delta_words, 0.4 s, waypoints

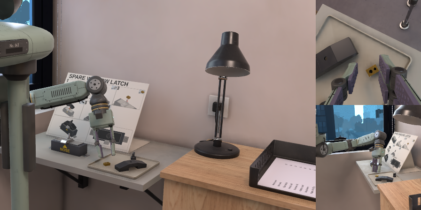R -155 493 1438, 23 89 -39, -97 22 -7, 32. Camera 1347, 1 21 98, 100 -6 0

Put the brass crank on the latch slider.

R right 1 up 3 near 1 tipaway 18 cw 33 tipright 2 close 7
